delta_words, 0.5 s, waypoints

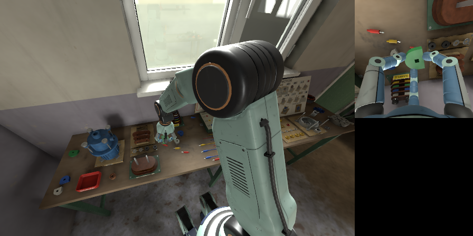R -70 581 401, -7 100 5, -91 -8 41, 38, tips 0 -27 146, 25 14 146, -22 13 146. Base. Head -26 46. Camera 1427, 0 72 70, 100 0 0

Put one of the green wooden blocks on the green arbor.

R left 68 up 33 near 86 tipnear 1 cw 2 close 15t500515494i482488492m518490492
